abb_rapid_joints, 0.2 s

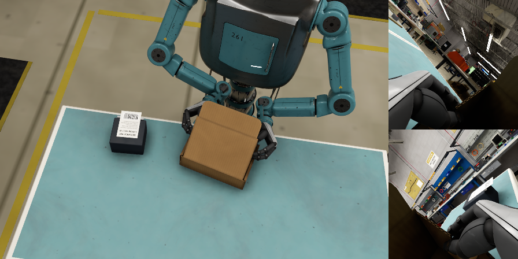R joints 32 19 -97 95 120 106 16, 414 -85 95, 94 34 0, 34 -94 1, 0, tips 14 40 124, 21 53 125, 4 55 126. L joints 25 33 -87 102 113 93 18, 421 146 97, 91 -41 1, -41 -91 -1, 0, tips 13 -39 124, 20 -52 125, 4 -54 126. Torso joints 374. Base. Camera 1164 132 1365, -51 -15 -85, -36 93 5
T_ROB_R: MoveAbsJ [32.0,19.4,-96.8,94.6,120.5,105.8,16.1], vmax, fine, tool0;
T_ROB_R: g_MoveTo 0.0;
T_ROB_R: Set_thumb [13.6,40.1,124.4];
T_ROB_R: Set_index [21.4,53.0,125.5];
T_ROB_R: Set_middle [4.4,54.9,125.6];
T_ROB_L: MoveAbsJ [24.9,32.7,-86.8,101.7,113.4,92.5,18.4], vmax, fine, tool0;
T_ROB_L: g_MoveTo 0.0;
T_ROB_L: Set_thumb [12.8,-38.9,124.3];
T_ROB_L: Set_index [20.2,-51.9,124.9];
T_ROB_L: Set_middle [4.2,-53.9,125.9];
Set_torso [373.8];
Set_base [0.0,0.0,0.0];

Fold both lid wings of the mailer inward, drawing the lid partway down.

T_ROB_R: MoveAbsJ [31.2,19.3,-96.3,93.4,120.2,103.9,17.3], vmax, fine, tool0;
T_ROB_R: Set_thumb [17.6,63.3,114.5];
T_ROB_R: Set_index [20.3,38.2,119.5];
T_ROB_R: Set_middle [4.4,48.2,122.2];
T_ROB_L: MoveAbsJ [24.9,32.4,-86.9,100.8,113.9,91.1,19.1], vmax, fine, tool0;
T_ROB_L: Set_thumb [17.3,-61.4,114.8];
T_ROB_L: Set_index [19.5,-40.8,120.6];
T_ROB_L: Set_middle [4.5,-45.8,121.3];
Set_base [-0.1,-0.1,0.0];
